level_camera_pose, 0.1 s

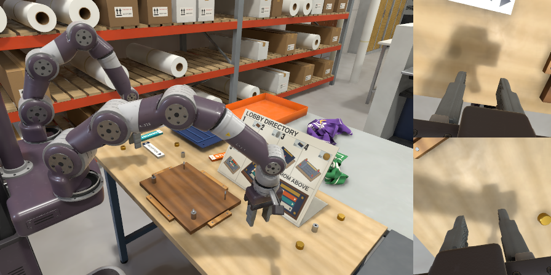R 168 607 630, -4 99 10, 93 0 37, 44. L -304 609 1081, 1 100 0, 65 0 -76, 44. Base. Camera 714, 1 47 88, 100 -2 0
R542652408496599510593500537044 L424652520501600500565500424044 B500500500

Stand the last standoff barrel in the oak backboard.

R543652408496599510593500537044 L425653520500600500565500424044 B534484500
